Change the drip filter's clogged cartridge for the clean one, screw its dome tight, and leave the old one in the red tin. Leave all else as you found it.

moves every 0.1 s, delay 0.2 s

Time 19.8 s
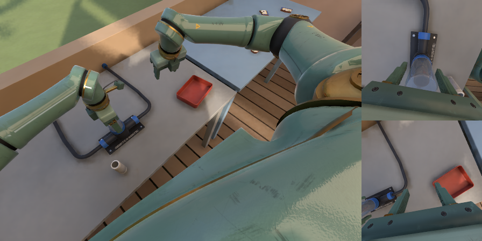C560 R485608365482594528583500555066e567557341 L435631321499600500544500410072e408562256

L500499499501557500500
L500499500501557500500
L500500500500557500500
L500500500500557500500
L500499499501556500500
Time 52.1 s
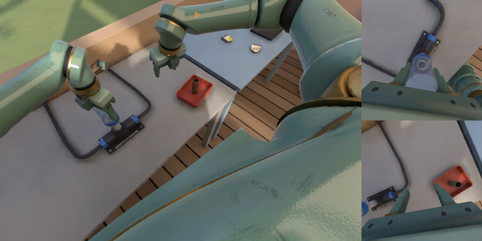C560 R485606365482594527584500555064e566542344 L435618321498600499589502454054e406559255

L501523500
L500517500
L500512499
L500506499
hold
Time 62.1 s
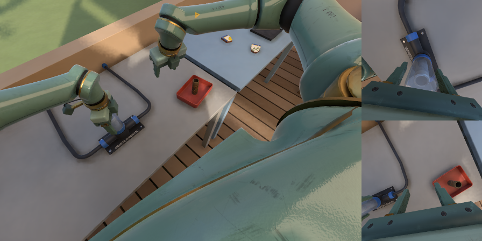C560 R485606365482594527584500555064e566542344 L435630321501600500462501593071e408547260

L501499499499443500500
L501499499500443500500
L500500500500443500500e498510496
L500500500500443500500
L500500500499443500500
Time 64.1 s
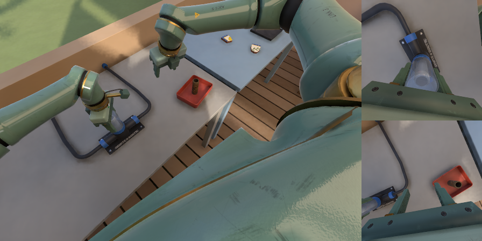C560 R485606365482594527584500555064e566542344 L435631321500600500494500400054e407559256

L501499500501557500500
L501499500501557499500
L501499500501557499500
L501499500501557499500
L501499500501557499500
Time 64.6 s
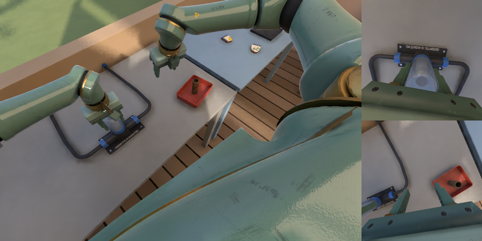C560 R485606365482594527584500555064e566542344 L435631321499600499411499455054e408553258

L501499500501557498500
L501499500501557498500
L501499500501557498500
L501499500500557498500
L501499500500557498500
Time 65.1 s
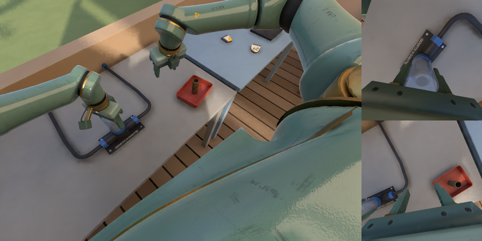C560 R485606365482594527584500555064e566542344 L434631321499600500417499555054e408549260

L501499500500557498500
L501499499500557498500
L501499499499557498500
L501499499499557498500
L501499499499557498500
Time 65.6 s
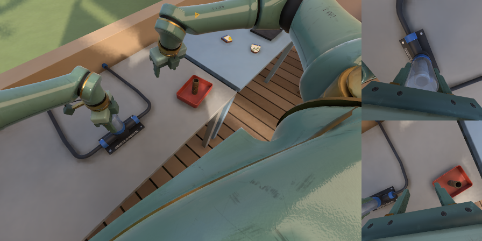C560 R485606365482594527584500555064e566542344 L434631321498600501506500600054e409546261

L501499499499557498500
L501499499499557499500
L501499499499553499500
L500499499498533499500
L500499499498513499500
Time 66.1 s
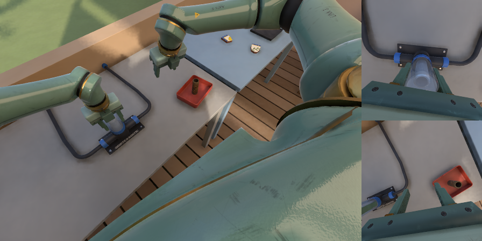C560 R485606365482594527584500555064e566542344 L435631321499600501588500547054e409543262

hold
hold
L500499499498476499518
L500499499498453499500e499507499
L501499499498443499500
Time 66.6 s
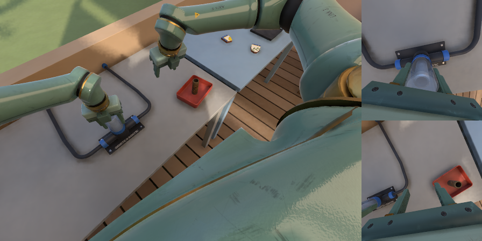C560 R485606365482594527584500555064e566542344 L434631321499600501588500547059e409543262

L501500499499443500500
L500499499499443500500
L500500499499443500500
L500500500500443500500
L500500500500444500500
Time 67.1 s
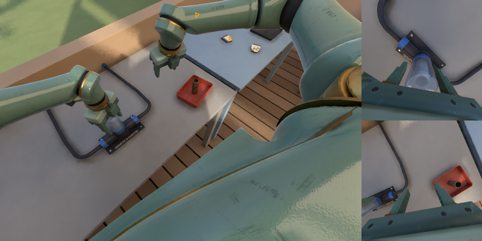C560 R485606365482594527584500555064e566542344 L435631321500600499503501600072e409546261

L500499499500444500500
L501499499500443500500
L501500499499443501500
L500500500499443501500
L500500500500443500500e498510496
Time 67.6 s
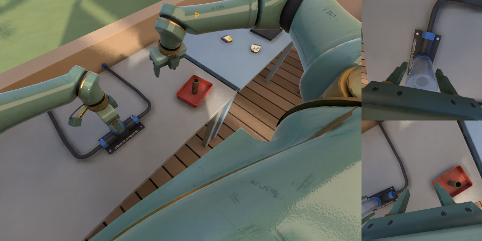C560 R485606365482594527584500555064e566542344 L435631321500600500415501553072e408549260

L500500500500443500500
L500500499500443500500
L500499500500443501500
L500499500499443501500
L501500500499443500500
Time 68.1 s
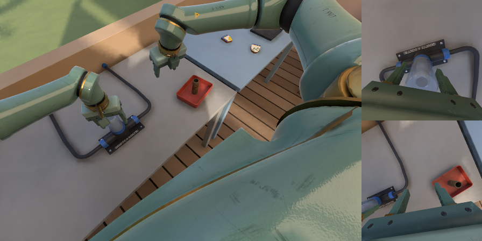C560 R485606365482594527584500555064e566542344 L435631321500600500412500453072e407554258

L501500499500443500500
L500499499500444500500
L500500499500444500500
L500500500499445500500
L500500500499454500500
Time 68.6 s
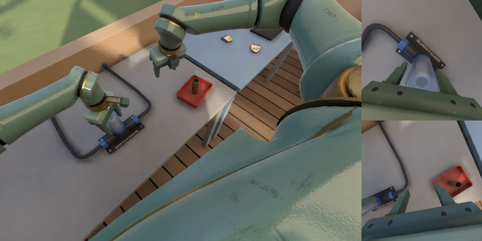C560 R485606365482594527584500555064e566542344 L435631321500600501496501400072e407558256

L500499500500469500460
L501500499500494500460
L501500499500518500460
L500500500500539500490
L500500500501551500490
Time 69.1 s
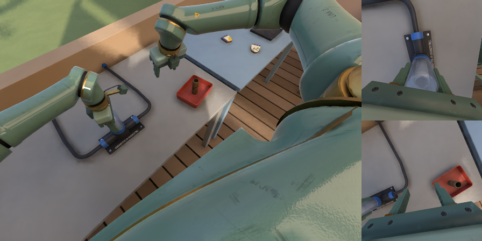C560 R485606365482594527584500555064e566542344 L435631321500600500530500405054e407560256

L500500500501556500490
L500500500501557500500
L500500500501557500500
L501500500501557500500e499495501
L501500500502556499500
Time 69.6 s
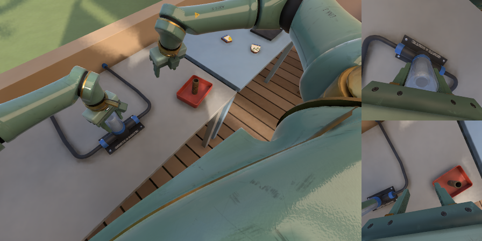C560 R485606365482594527584500555064e566542344 L435631321500600499436499423054e407555258

L501500500501557499500
L501500500501557499500
L501500500501557498500
L501500500501557498500
L501500500501557498500
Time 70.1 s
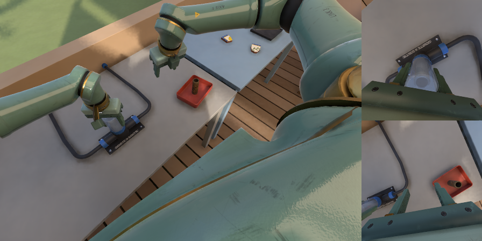C560 R485606365482594527584500555064e566542344 L434631321499600499401499516054e408551259

L501500500501556498500
L501500500500556498500
L501500500500557498500
L501500500500557498500
L501500500499557498500
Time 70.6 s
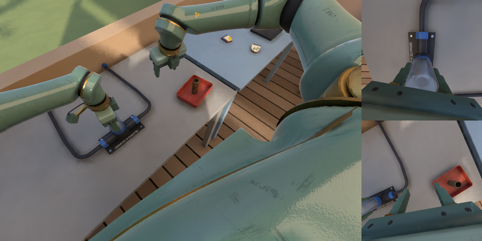C560 R485606365482594527584500555064e566542344 L434631321498600500464499593054e409547261

L501500499499556498500
L501500499499555498500
L501500499499553498500
L501500499498548498500
L500500500499542499500
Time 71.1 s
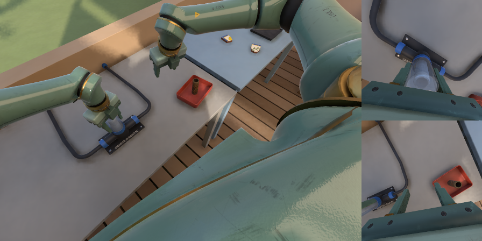C560 R485606365482594527584500555064e566542344 L435631321499600501557500582055e409545261

L500500500500528500500
L500499500501515500500
hold
hold
L500499500500504500530
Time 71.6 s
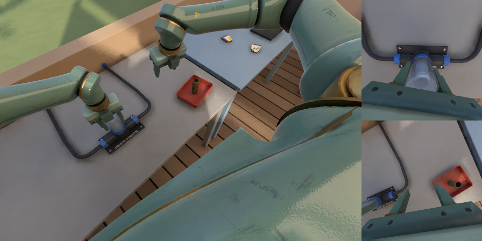C560 R485606365482594527584500555064e566542344 L435631321500600499583500556054e410544262

hold
hold
hold
L500499499
L500492499501498501500
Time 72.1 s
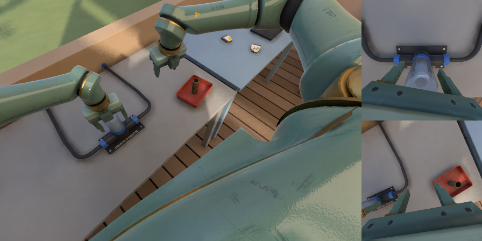C560 R485606365482594527584500555064e566542344 L435631321500600499585500553084e410544262

L500482500502496501500
L499469501503493501500
L499458500504491501500
L496453497505488502500
L492454492506486502500e481469483
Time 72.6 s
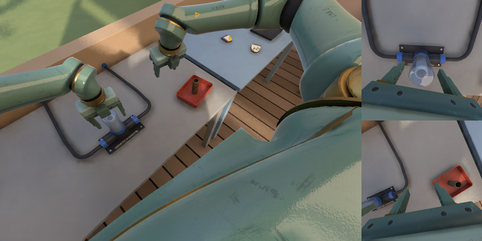C560 R485606365482594527584500555064e566542344 L434619321498600504579499561084e406535260

L481465480507483502500e471478473
L471478468508481501500e463483462
L465488460509480500500
L464493458509480500500
L465495459509481500500
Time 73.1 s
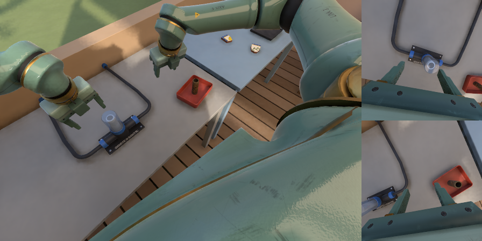C560 R485606365482594527584500555064e566542344 L424603309493598517557490582084e391523244

L469495463508483499500
L476497471506487499500
L483498481504491500500
L491499490
hold
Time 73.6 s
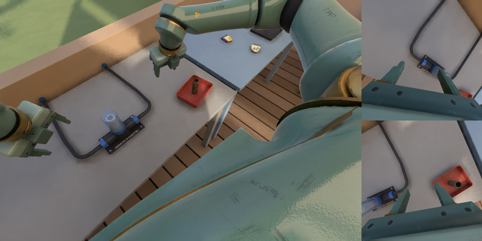C560 R485606365482594527584500555064e566542344 L410601293488595528533478592084e379523222

hold
hold
hold
hold
hold
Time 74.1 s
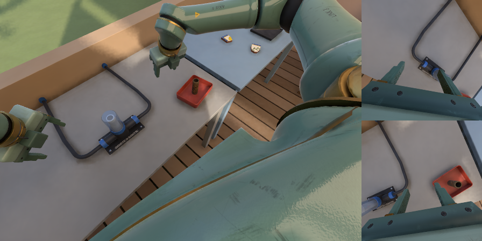C560 R485606365482594527584500555064e566542344 L409601292487595528532478592084e378523221

L500500499
hold
hold
hold
hold
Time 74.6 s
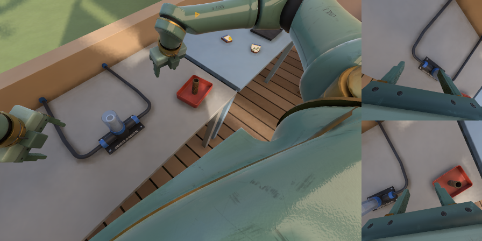C560 R485606365482594527584500555064e566542344 L409601291487595527532478592084e378523221

done
